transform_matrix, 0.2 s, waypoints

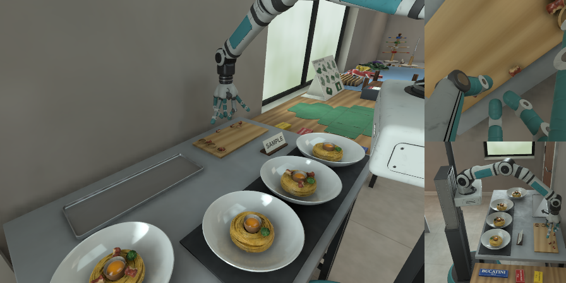R 689 -262 88, 0 0 -100, 96 -27 0, 21, tips 0 -19 147, 110 -36 132, 11 15 147, -10 15 147, -109 -35 133. Base. Camera 201 557 456, 51 -73 -46, -83 -56 -3
matrix: 0.271 0.963 -0.004 0.689 0.963 -0.271 -0.001 -0.262 -0.002 -0.003 -1.000 0.088; gripper: 0.021; thumb: 0.000 -0.019 0.147; index: 0.110 -0.036 0.132; middle: 0.011 0.015 0.147; ring: -0.010 0.015 0.147; little: -0.109 -0.035 0.133
base: 0.000 0.000 0.000

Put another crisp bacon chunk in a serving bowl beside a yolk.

matrix: 0.111 0.994 0.007 0.715 0.994 -0.111 0.002 -0.244 0.003 0.007 -1.000 0.073; index: 0.113 -0.037 0.128; ring: -0.010 0.014 0.147; little: -0.111 -0.036 0.131
